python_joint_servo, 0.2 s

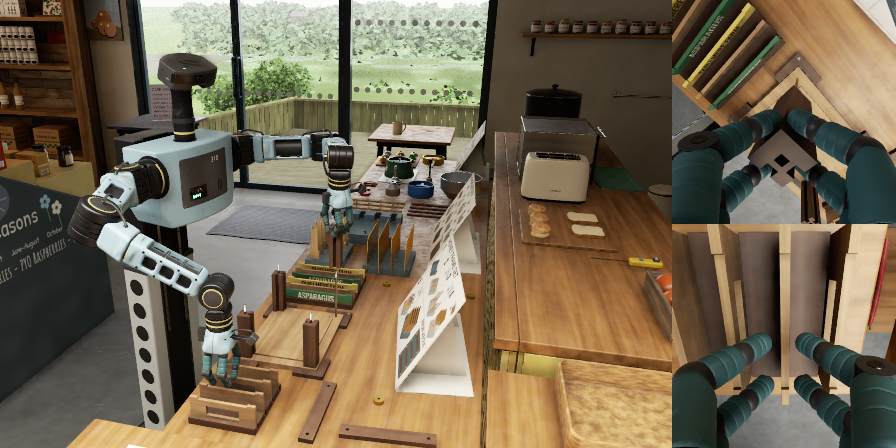R joints 96 63 -124 89 -87 61 -80, 477 -383 874, 0 0 -100, 26 -97 0, 16, tips 19 -16 131, 19 16 131, -19 16 131, -19 -16 131. L joints 93 28 -84 85 -86 103 29, 497 114 1078, -9 7 -99, 87 -48 -11, 4, tips 19 10 130, 19 -10 130, -19 -13 130, -19 15 130. Torso joints 753. Base. Camera 1259 -1248 1676, -46 82 -35, 87 49 0
right.servo_j([1.676, 1.093, -2.165, 1.558, -1.513, 1.067, -1.399])
right.gripper.move(0.016)
right.move_thumb(0.019, -0.016, 0.131)
right.move_index(0.019, 0.016, 0.131)
right.move_middle(-0.019, 0.016, 0.131)
right.move_ring(-0.019, -0.016, 0.131)
left.servo_j([1.628, 0.488, -1.472, 1.480, -1.496, 1.798, 0.503])
left.gripper.move(0.004)
left.move_thumb(0.019, 0.010, 0.130)
left.move_index(0.019, -0.010, 0.130)
left.move_middle(-0.019, -0.013, 0.130)
left.move_ring(-0.019, 0.015, 0.130)
torso.move(0.753)
base.move(0.000, 0.000, 0.000)

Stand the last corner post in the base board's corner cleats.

right.gripper.move(0.017)
right.move_thumb(0.019, -0.016, 0.132)
right.move_ring(-0.019, -0.016, 0.132)
left.servo_j([1.623, 0.475, -1.477, 1.472, -1.510, 1.782, 0.484])
left.gripper.move(0.000)
left.move_thumb(0.018, 0.003, 0.127)
left.move_index(0.020, 0.002, 0.125)
left.move_middle(-0.018, 0.006, 0.121)
left.move_ring(-0.018, -0.005, 0.120)
